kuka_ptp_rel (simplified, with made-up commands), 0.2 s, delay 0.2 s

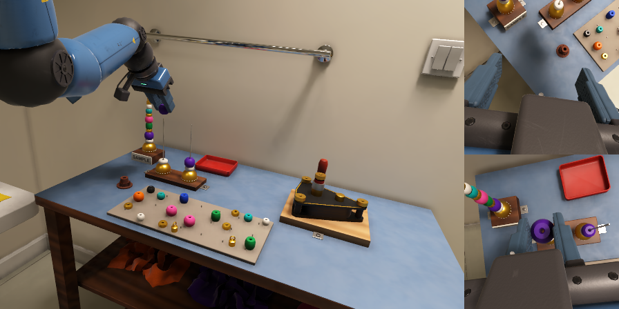R joints -22 7 96 -13 -65 20, 595 -60 218, 64 3 -77, 6 -100 0, 29. L joints 1 -11 119 28 -80 -43, 464 120 239, 45 -45 -77, -70 -71 0, 94. Torso joints 823. Camera -67 -547 399, 86 35 -36, 41 -91 10

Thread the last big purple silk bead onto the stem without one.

R: PTP_REL {A1 -0.03, A2 -0.09, A3 -3.04, A4 -0.42, A5 3.02, A6 0.86}
R: GRIP(0.5)
